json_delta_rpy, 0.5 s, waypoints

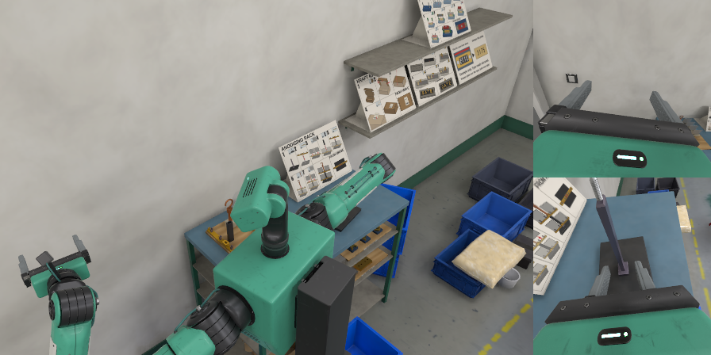R 259 -814 79, 1 -80 -60, -100 -1 0, 46. L 386 438 743, 94 -34 -7, -34 -94 -1, 110. Base. Camera -490 754 1519, 48 -64 -59, -81 -59 -1

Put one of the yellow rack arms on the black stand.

{"right": {"position": {"x": 57.8, "y": 141.8, "z": 5.8}, "rotation": {"roll": 10.5, "pitch": 4.6, "yaw": 29.6}}, "left": {"position": {"x": -0.4, "y": 1.1, "z": -0.3}, "rotation": {"roll": 0.0, "pitch": -0.1, "yaw": 0.0}}, "base": {"forward": 0.0, "left": 0.1, "turn_left": 0.0}}
